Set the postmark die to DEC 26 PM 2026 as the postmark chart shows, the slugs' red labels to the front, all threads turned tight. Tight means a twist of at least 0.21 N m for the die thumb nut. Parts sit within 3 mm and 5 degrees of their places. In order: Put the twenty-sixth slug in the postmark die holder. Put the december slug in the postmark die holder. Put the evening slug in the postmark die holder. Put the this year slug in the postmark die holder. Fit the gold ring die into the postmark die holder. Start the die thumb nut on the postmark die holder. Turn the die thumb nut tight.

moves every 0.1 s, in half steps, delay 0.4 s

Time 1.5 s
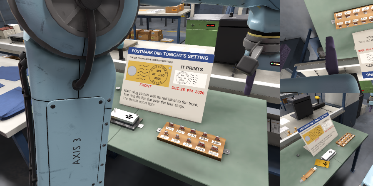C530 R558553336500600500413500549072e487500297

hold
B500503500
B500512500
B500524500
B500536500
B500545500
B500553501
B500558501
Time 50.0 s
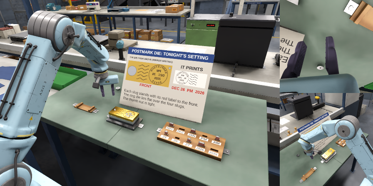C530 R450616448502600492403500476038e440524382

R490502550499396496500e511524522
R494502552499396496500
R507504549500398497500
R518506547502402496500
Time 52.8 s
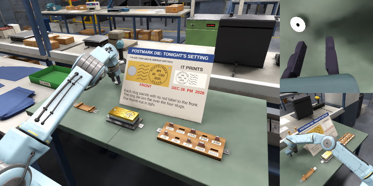C530 R462624499516596521580500439038e450564408

hold
hold
R500500500
R500502500
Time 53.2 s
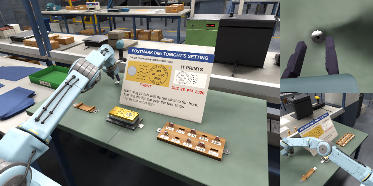C530 R461625508522593529579500439038e443570413

R500510500
R500520500
R498526501
R497528503
R497522503
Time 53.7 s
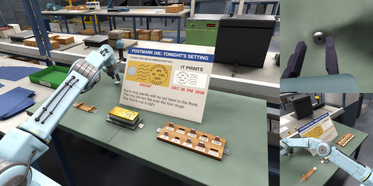C530 R461625509523593529579500439038e443571413

R498514501
R498508501
hold
hold
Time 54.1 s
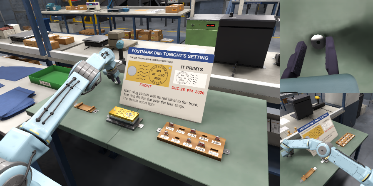C530 R460630509523593529579500439038e443573414

R500500500500500500481
hold
hold
hold
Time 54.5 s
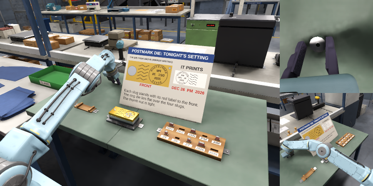C530 R460632510523593529579500439038e443575414

hold
hold
R499482496500500500490
R497462487
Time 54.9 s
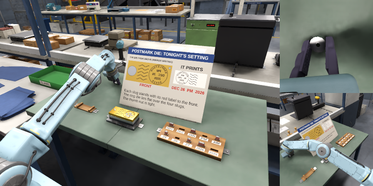C530 R460632510523593529579500439026e443575414

R493450467501498502500e529436466
R488450448500496500500e539416450
R482458432500492500500e539410441
R477472425500488500500e537416435
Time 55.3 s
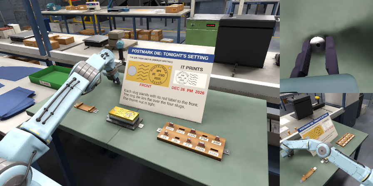C530 R460630509523593529579500439026e443573414

R476482418498486501500
R473482405498482501500
R474482397500480503500
R481486393500480503500
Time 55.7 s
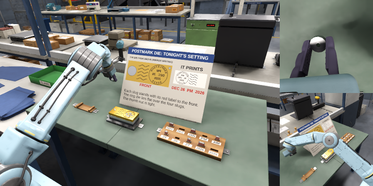C530 R457620497522593531582500443026e450556404

R491488396498482501500e525442417
R501488392498482501500e525446411
R514490392500480500500e524452407
R524494394500480500500
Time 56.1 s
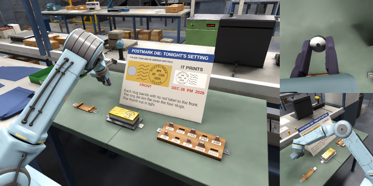C530 R451616476517593534589500455026e457539387

R534496397498480501500
R543498402498480501500
R548500408500482503500
R547500419501486502500
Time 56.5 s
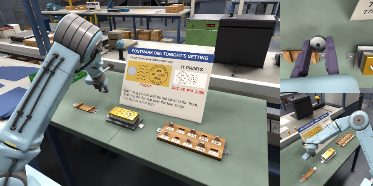C530 R453614452512593536595499469026e462527368

R542500431500490500500
R532502450500494500500
R520500471
R510500487
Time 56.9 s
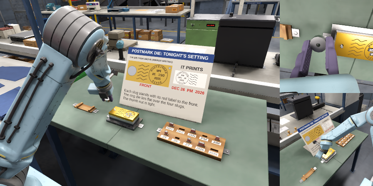C530 R462614430506593537598500482026e467521347

R503500497
hold
hold
hold
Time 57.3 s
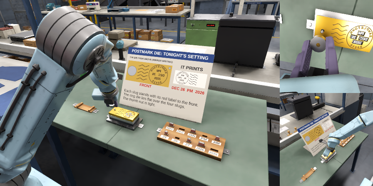C530 R468614421505593537599500486026e470520335

R501504504
R504506507
R502508509
R501508507
R502508509
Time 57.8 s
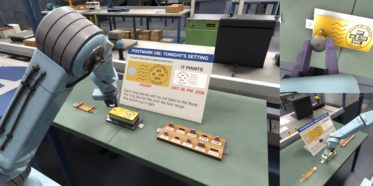C530 R468614421505593537599500486026e470520335

R504506507499500498500
R502506506
R499508506
R501510504
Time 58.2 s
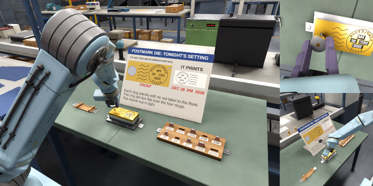C530 R468616423505593537599500486026e471521337

R501510502
R500510500
R500510500
hold
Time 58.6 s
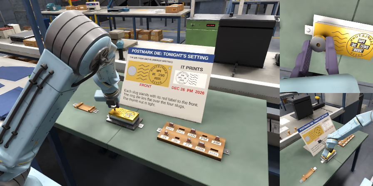C530 R469618424506593536599499486026e471522339

hold
R499500498500518500500
R499500496501538502500
R498500494500554500500e433462538
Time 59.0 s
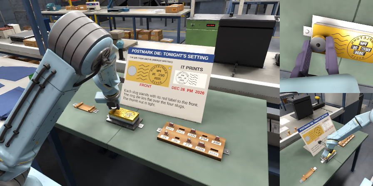C530 R469620424505593536599500486026e472523341

R496500493498566501500
R496500493498574501500
R495500491500580500500
R494500492500586500500
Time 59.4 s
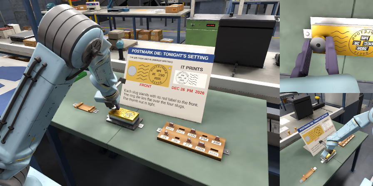C530 R469620424512593535595500468026e467520343

R492500494497596500500
R491500495497604500500
R489500496499612498500
R487500500499614498500
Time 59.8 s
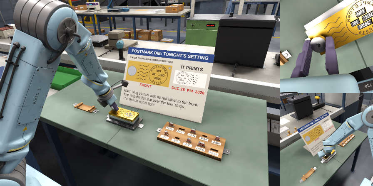C530 R468620422530593523561500421025e452514353

R490500503500614500500e505530550
R489500506499612498500e513532544
R491500508500612497500
R493500511500610497500
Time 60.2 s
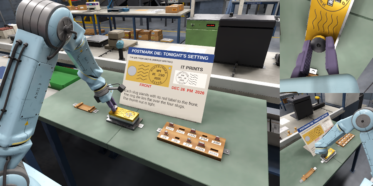C530 R466620421537593494486499401025e446515364

R495500512499612498500
R497500515500612497500
R500500516500612497500
R503500516499612498500e526516500
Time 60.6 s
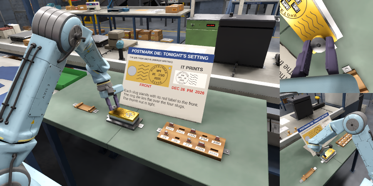C530 R463620422520593468416499446025e448522373

R507500515499610498500e525508490
R509500514499612498500
R512500511499612498500
R513500510499612498500
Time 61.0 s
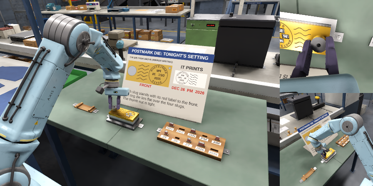C530 R462620424489593464404499528025e452527377

R516500507499612498500
R517500504497610497500
R517500502497614497500
R517500499497612500500
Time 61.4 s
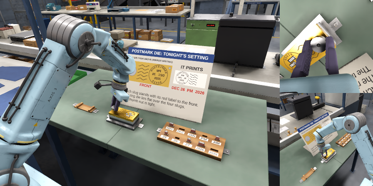C530 R463620427465592485458499591025e456526374

R515500496497612500500
R515500493499612498500
R512500490499612498500
R511498488497608500500e445474491
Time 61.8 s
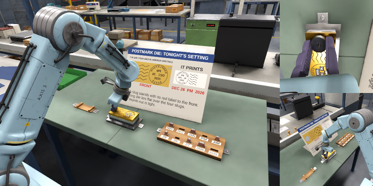C530 R466620427466593515541500591025e452520368

R508498488499598498500
R505498488499588498500
R504498489500572500500
R504498492500556500500
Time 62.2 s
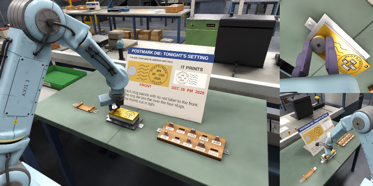C530 R468620426489593536595500530025e442513364

R503498495499534498500
hold
R503498497
hold
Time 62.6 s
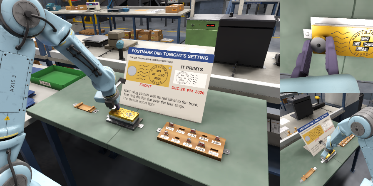C530 R468620424511593535595500469025e430510366

R500500500500500500500
hold
hold
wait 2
R502500499500500500510
